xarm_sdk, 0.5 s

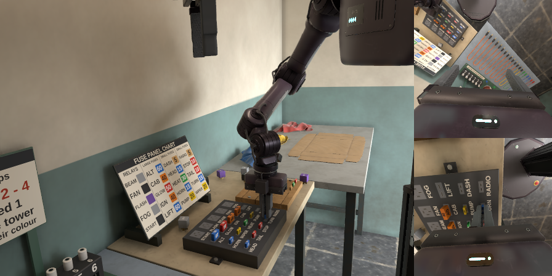R 298 -179 57, 0 0 -100, -80 61 0, 4. L 499 116 515, 0 0 -100, 0 100 0, 110. Base. Camera 578 645 498, -14 -96 -24, -99 16 -5
right.set_servo_cartesian([297.7, -178.6, 57.2, 179.9, 0.0, -127.3])
right.set_gripper_position(31)
left.set_servo_cartesian([498.7, 115.7, 515.4, 179.9, -0.1, 180.0])
left.set_gripper_position(850)
base.move(0.0, 0.0, 0.0)

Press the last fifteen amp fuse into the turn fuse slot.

right.set_servo_cartesian([296.1, -178.5, 42.1, 179.9, 0.0, -127.3])
right.set_gripper_position(0)
left.set_servo_cartesian([498.6, 116.1, 515.5, 179.9, -0.2, 180.0])
base.move(0.0, 0.1, 0.0)
